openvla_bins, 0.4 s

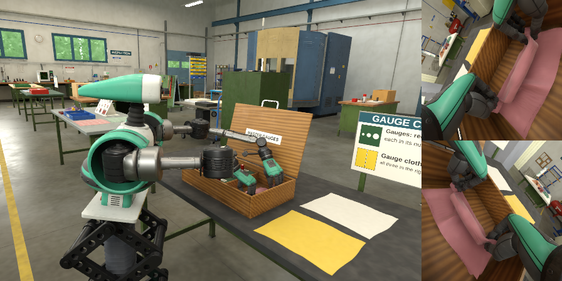R 161 252 1169, -1 97 23, 94 8 -32, 0, tips 16 33 124, 21 47 125, 7 45 125, -13 47 122, -27 49 109. L 296 228 1277, 15 93 33, -27 -29 92, 0, tips 14 -39 122, 22 -45 124, 3 -46 125, -13 -47 122, -28 -49 110. Base. Camera 573, 3 -97 -25

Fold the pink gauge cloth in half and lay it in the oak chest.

126 99 125 130 129 131 0 128 128 128 128 128 128 128 128 128 128 128 128 128 128 128 124 97 127 132 131 130 0 128 128 128 128 128 128 128 128 128 128 128 128 128 128 128 128 128 128
